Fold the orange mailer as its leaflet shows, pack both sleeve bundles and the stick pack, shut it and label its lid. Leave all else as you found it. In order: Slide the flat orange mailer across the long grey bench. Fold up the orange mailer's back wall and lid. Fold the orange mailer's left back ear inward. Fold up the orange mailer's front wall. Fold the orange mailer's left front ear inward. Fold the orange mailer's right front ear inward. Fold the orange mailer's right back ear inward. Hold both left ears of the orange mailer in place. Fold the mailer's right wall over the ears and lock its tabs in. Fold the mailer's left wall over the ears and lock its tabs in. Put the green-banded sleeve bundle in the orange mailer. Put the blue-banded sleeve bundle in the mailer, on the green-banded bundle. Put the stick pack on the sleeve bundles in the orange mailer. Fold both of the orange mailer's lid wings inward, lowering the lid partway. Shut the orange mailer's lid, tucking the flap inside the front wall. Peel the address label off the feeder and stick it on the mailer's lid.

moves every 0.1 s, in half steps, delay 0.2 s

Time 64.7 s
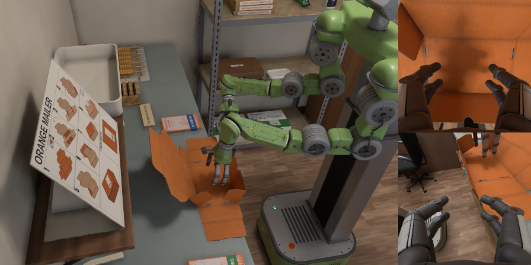C541 R550763555505551414400508500058t518463647i518537646m482540647r482462647e618712585 L525763490480598496482500598095t518556647i518444647m482444647r482555647e614710486

R505500497t500501500i500500501m500498500r500501500 L502526501
Rt500499500i500501500 L502524501
L502516499
Ri500501500
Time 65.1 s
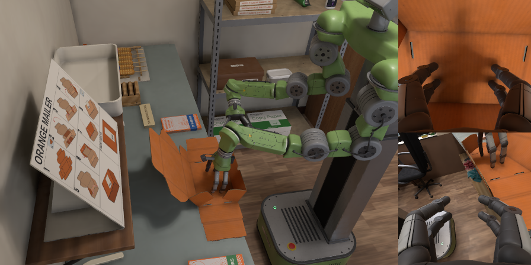C541 R553764553506550413401512500054t518465646i518535647m482536647r482465646e620712584 L525769490479598496482500598099t518558647i518442647m482442646r482558646e614713486

hold
hold
Re504532499
R500498500
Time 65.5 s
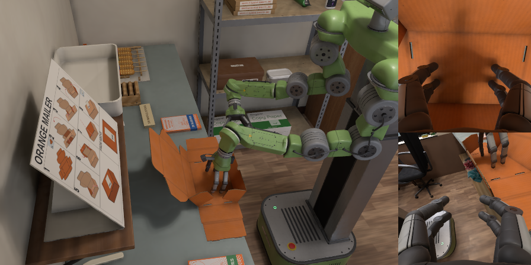C541 R553764553506550413401512500056t518464646i518536646m482536647r482465647e620712584 L525769490479598497482500598099t518558647i518442647m482442646r482558646e614713485

Lm500500501
R500498494m500499500r500501500
R502500471500498500500t500504500i500494499m500494499r500506499
R500500448t500501500i500498500m500499500r500501500
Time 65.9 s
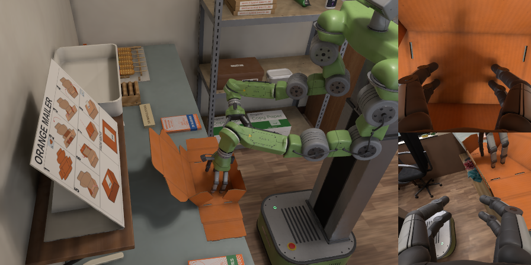C541 R553764553506550413401512500056t518464646i518536646m482536647r482465647e620713584 L525769490479598496482500598099t518558647i518442647m482442646r482558646e614713486

R482500445t500504499i500494499m500494499r500506499 Lm500501501
R461498454499502504500t500499500i500502500m500502500r500498500
R451498460500504506500 L502516499
R455500454500506508500i500504501
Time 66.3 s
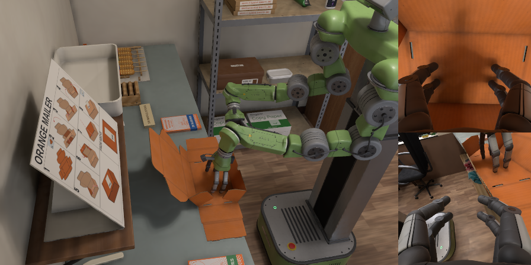C541 R550764544506550413401511499048t518467646i518531646m482532646r482469646e619714583 L525769490479598496482500598099t518558647i518442647m482442646r482558646e614712486

R462500448499506510500i500503501
R470502442499506510500i500503501
R484502438500504506500
R497500437501504504500t500502500i500499500m500498500r500502500 Lm500501501
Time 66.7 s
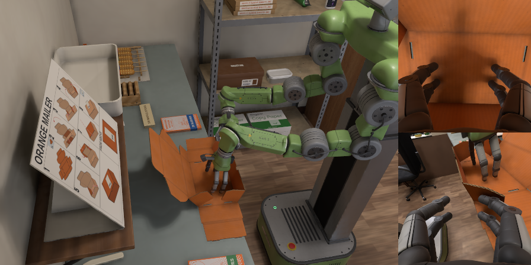C541 R542764534500550413400505503053t518465646i518534646m482535646r482466646e616716581 L524769490479598496482500598099t518558647i518442647m482442647r482558646e614712486

R503500445t500503500i500495500m500495500r500505500
R502500455t500510498i500485497m500486497r500514497
R500500469t500506499i500489498m500490498r500510498 Lr500500501
R498500479t500506499i500491499m500493499r500507499
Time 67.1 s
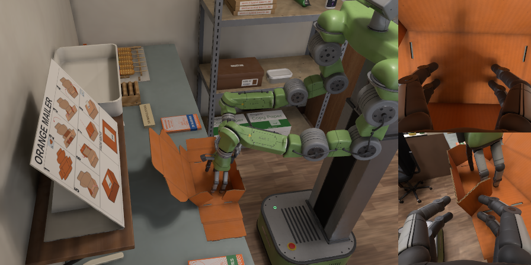C541 R541764523498550413400503504045t518469646i518530646m482530646r482471646e617717579 L524769490479598496482500598099t518558647i518442647m482442647r482558646e614712486

R497500487t500504500i500495500m500496500r500504500
R496500491t500505500i500496500m500496500
R496500493t500505500i500495499m500494500r500505500 Lr500501501
R495500495t500506499i500494499m500492499r500506499
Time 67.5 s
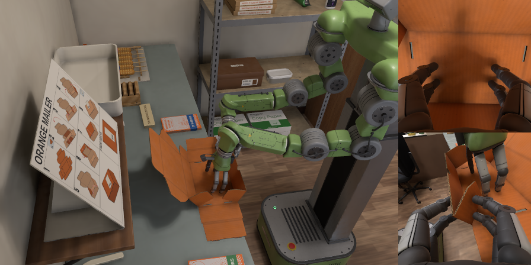C541 R541764520498550413400503504030t518475645i518521645m482523645r482479644e617717578 L524769490479598496482500598099t518558647i518442647m482442647r482558647e614712486

Rt500507499i500492499m500491499r500507499e498526499
Rt500508498i500492498m500490498r500508498
Rt500509498i500492498m500489497r500508498
Rt500509498i500492497m500487496r500508498 Lr500501500
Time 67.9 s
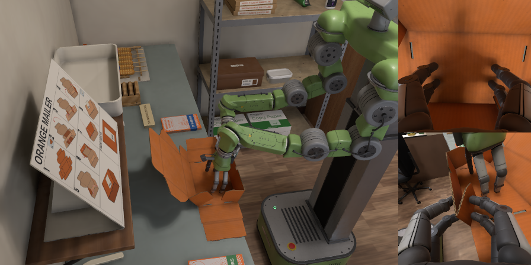C541 R540764519498550413400503504018t518480645i518514644m482518645r482486643e616718578 L525769490479598496482500598099t518558647i518442647m482442647r482558647e614712486

Rt500509498i500492498m500486496r500508498e501518498
R499502502t500509498i500492498m500486495r500508498
Rt500510497i500492498m500484494r500508498e499518502
R501502502t500512496i500491496m500483493r500508497
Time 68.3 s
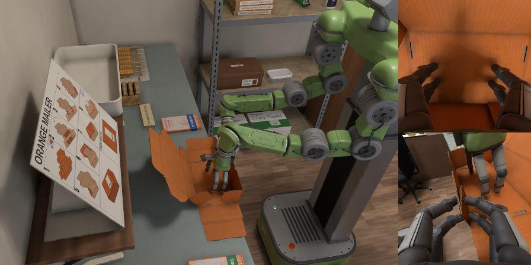C541 R540764519498550413400503504005t519485645i518506642m482514644r482495641e616719578 L525769490479598496482500598099t518558647i518442647m482442647r482558647e614712486

R503504505t500513495i500490495m500482492r500508496
Rt500514494i500489494m500480491r500509495
R503504505i500487494m500479490r500510495
Rt500511496i500490495m500483493r500508496
R501504504501500498500t500504499i500497499m500494498r500503499
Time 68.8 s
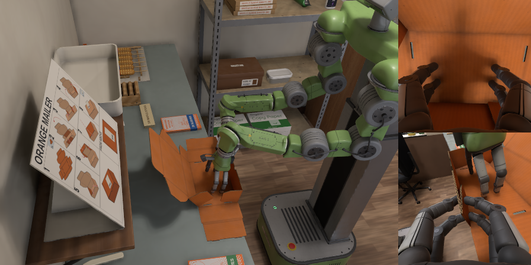C541 R540764519498550413400502504004t519486645i518505642m482513645r482497641e617720578 L525769490479598496482500598099t518558647i518442647m482443647r482559647e614712486

R499504502t500499500i500501500m500501500r500499500
R498504501t500499500i500502500m500501500r500499500
Rt500501500i500499500m500499500r500501500 Lm500499500
R496502505t500501500i500500499m500499500r500500499
R496500513t500499499i500502500m500502500r500498500
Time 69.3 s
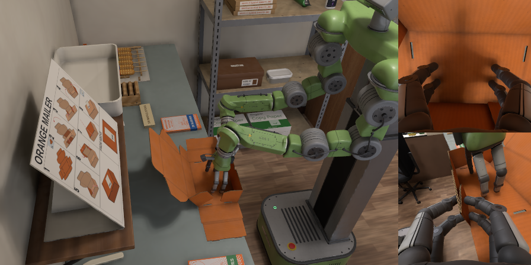C541 R540765519498550413400503504008t519483646i518507643m482515645r482495642e616720578 L525769490479598496482500598099t518558647i518442647m482442647r482558647e614712486

R494500528t500492499i500514502m500509500r500486502
R492498543t500497499i500511502m500505500r500488503
R492500558t500492500i500516503m500508501r500486503
R488500567t499494500i500509502r500491502
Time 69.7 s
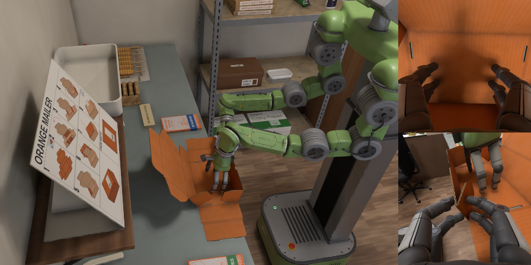C541 R539765525498550413400503504023t519477646i518516644m482520646r482486644e615719579 L524769490479598496482500598099t518558647i518442647m482442646r482558647e614712486

R467498574501504502500t500495501i500505502r500493502
R442496575500510506500t500501501i500502501
R421496567500512506500t500504500i500495499m500494499r500504500 Lm500501500
R410498554501512502500t500501500i500499500m500499500r500499500
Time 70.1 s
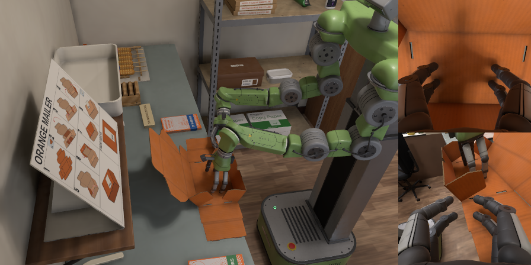C541 R532764540494549413400501507037t519472646i518525647m482525646r482477646e610718583 L524769490479598496482500598099t518558647i518442647m482442646r482558647e614712486

R400500541502512501500t500502500i500497500m500497500r500502500
R396502531502514499500i500502501m500502501r500497501
R395502521502514501500r500498500 Lm500501501
R393500512502516501500t500499500i500503500m500503500r500497500
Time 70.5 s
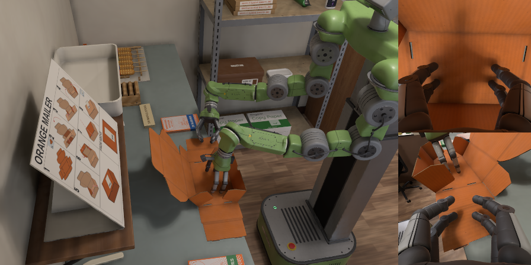C541 R512764549487549414401501515031t518475646i518522646m482522646r482478646e594716588 L524769490479598497483499598099t518558647i518442647m482442646r482558647e614712485

R394502500503518503500t500499500i500502500
R397502490503518505500t500498500i500503500m500503500r500497500
R411502486504518507500t500497500i500503500m500503500r500497500 Lm500501501
R427500486504516507500m500503500
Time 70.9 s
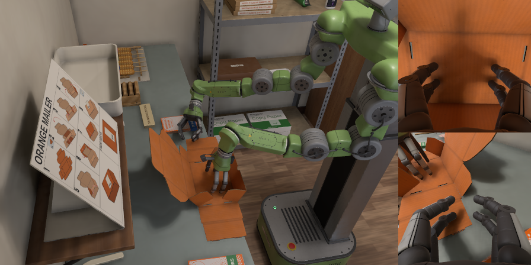C541 R491765550478549416403499525035t518475646i518525647m482525647r482475647e577710590 L524769490479598497483500598099t518558647i518442647m482442646r482558647e614712485

R445502487504514507500t500496500i500504500m500505500r500496500 Lm500501502
R458500486504510507500m500503500r500498500
R468500487504510507500t500495500i500505500m500505500r500495500 Lr500501500
R474500491504508507500t500498500i500503500m500502500r500497500
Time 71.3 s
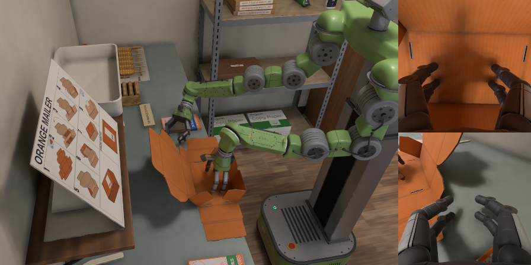C541 R478765548468550419406494533043t518471647i518529647m482529647r482471647e570707589 L524769490479598496482500598099t518558647i518442647m482442647r482558647e614712486

R480504490503508505500t500495500i500506500m500506500r500494500
R482500491503506505500t500498500i500503500m500503500r500497500
R486500492502506507500t500494500i500506500m500507500r500494500e508520492 Lm500501500e504506499
R489498495504506507500
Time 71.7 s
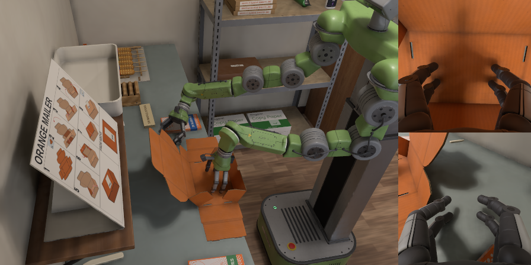C541 R473765547463550422408490538052t518466646i518534647m482534647r482466647e569707587 L524769490479598496482501598099t518558647i518442647m482442647r482558646e614712486

R497502495t500496500m500504500r500496500
hold
R501500498
hold
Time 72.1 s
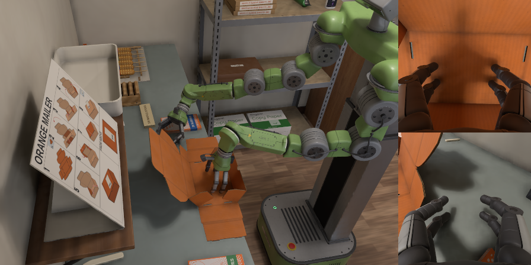C541 R472765546459550424409486540060t519462646i518538647m482538647r482462647e570710586 L524769490479598496482500598099t518558647i518442647m482442647r482558646e614712486

R502500494t500498500i500502500m500502500r500498500
R505502466497496495500 Lr500501501
R514504442496494491500i500502500
R532504444495488488500
R551506466495482488500
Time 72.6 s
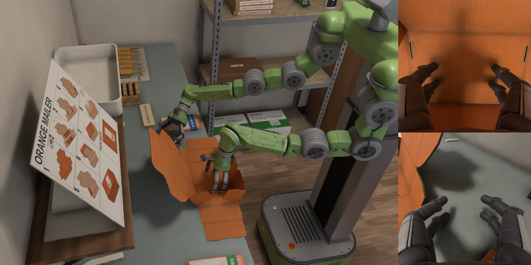C541 R472765542461550422408489539063t519460646i518539647m482540647r482461647e569709584 L524769490479598496482500598099t518558647i518442647m482442647r482558646e614712486

R557502474495478488500 Lm500501501
R563508468498474491500t500495501
R561510452501474496500t499491501
R554512438503474503500t499488502r500497500 Lm500503500
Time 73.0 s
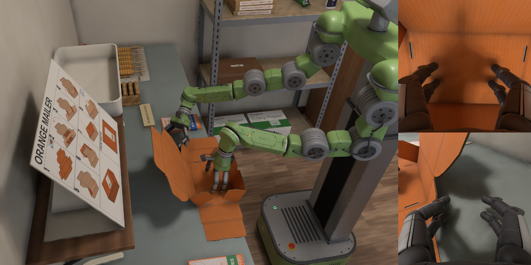C541 R481763536474549417404497528056t519468645i518540647m482540647r482462647e570708583 L524769490479598497483500598099t518558647i518442647m482441647r482557647e614712485

R531500434502474509500t499491501 Lm500504500r500504500
R519492439501470513500t500498500r500501500 Lr500503500
R514494442501476513500t500505499i500493499m500493499r500507499 Lm500502501
R512494447501484513500t501512499i500484498m500484498r500516498
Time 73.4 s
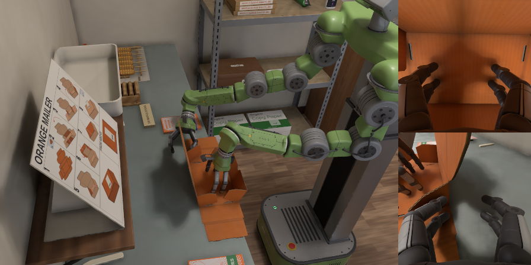C541 R490764525490550414401495509065t518459647i518540647m482540647r482460647e568707578 L525769490479598497483500598099t518558647i518442647m482442646r482558647e614712485

R508496465502492509500t501519497i500474495m500474495r500525495
Rt500498501i500504501m500504501r500496501
Rt500491501i500513502r500488502
Rt500489501i500519502r500483502
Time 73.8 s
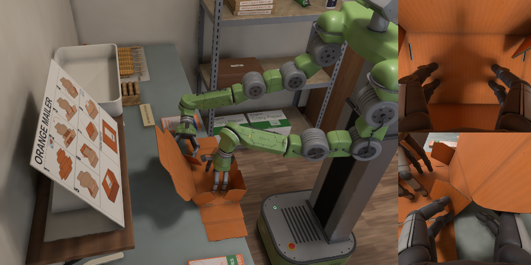C541 R492763516495550413401488498034t519472645i518523644m482522644r482475644e568707575 L524769490479598497482500598099t518558647i518442647m482442646r482558647e614712485

Rt500495500i500513500r500492500
Rt500497500i500503500r500498500
Ri500499500r500501500
R501502498i500497500
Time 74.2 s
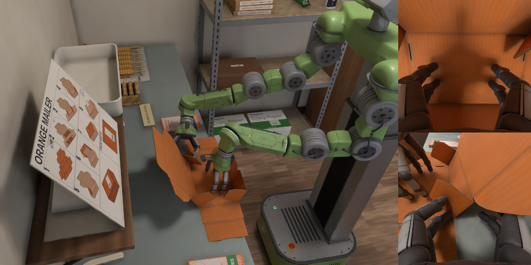C541 R492763516495550413401488498064t518462646i518541647m482537647r482460646e568707575 L524769490479598497482500598099t518558647i518442647m482442646r482558647e614712485

Lm500502502
Ri500498500 Lr500503500
Rt500500501i500499500
Rt500501501
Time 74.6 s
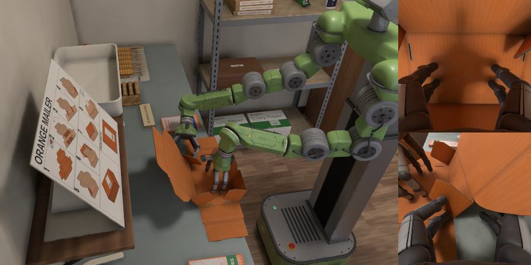C541 R492763516495550413401488498063t518460646i518539647m482538647r482461646e568707575 L524769490479598496482500598099t518558647i518442647m482442647r482558647e614712486

R501500496t500505500i500496500m500497500r500503500
R500500492t500507499i500489499m500489499r500511499
R503500488t500517496i500475495m500475494r500525495 Lm500502500
R507500489499502502500t500529491i500461486m500460485r500539486
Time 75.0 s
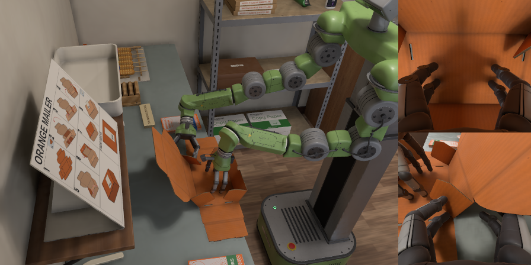C541 R492764516495550413401488499057t518463647i518536647m482535647r482464646e568707575 L524769490479598496482500598099t518558647i518442647m482442647r482558647e614712486

R511500491t500532489i500458481m500459481r500544481
R509500490t500493503i500512504m500514505r500494503
R506498493501502504500t500485508i500519508m500525512r500487506 Lm500503501
R508500494t500481508i500524509m500526511r500483507 Lm500503501
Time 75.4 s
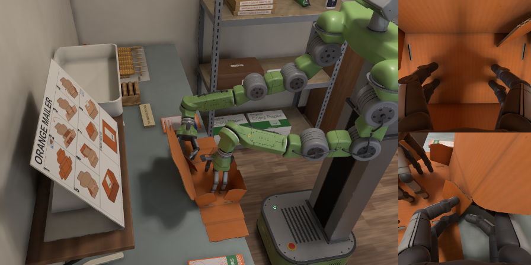C541 R494764514495550413401488499001t518490639i518507639m482498634r482487641e571709574 L524769490479598496482500598099t518558647i518442647m482442646r482560646e614712486

R512500495499502502500t500493504i500506503m500508503r500495503 Lr500500501
R510498494t500499501i500497500m500499500r500502500 Lr500499501
R510500494500502500500t500513496i500481494m500485495r500517494
R507500496500504500500t500525490i500467487m500470488r500531487 Lr500498501
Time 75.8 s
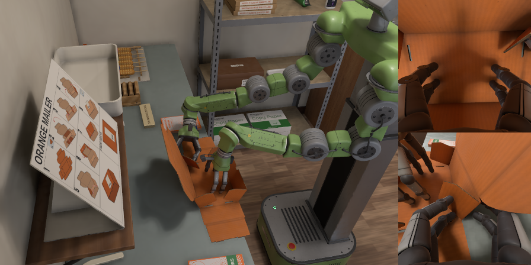C541 R495764513493550414401487501041t518471648i518528648m482524647r482473648e574712574 L524769490479598496482500598099t518558647i518442647m482441646r482560646e614712486

R507502496t500527489i500465484m500468485r500532485 Lm500504501
R507502496500502500500t500520492i500471486m500475488r500524489
R507504496500502500500t500514494m500477488r500523489 Lr500497500
R507504496500504500500t500514494i500478489m500475487r500523488
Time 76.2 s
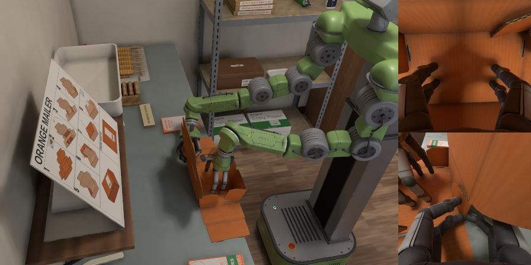C541 R496764513491550414401487502002t518490642i518508642m482508641r482492641e576713574 L524769490479598496482500598100t518558647i518442647m482441646r482560647e614712486

Rt500514493i500476487m500473485r500523487 Lr500497500
R505506495t500515493i500475486m500471483r500524486 Lm500505501r500496501
Rt500515492m500471482
Rt500514493i500477487m500472484r500523487 Lm500506501
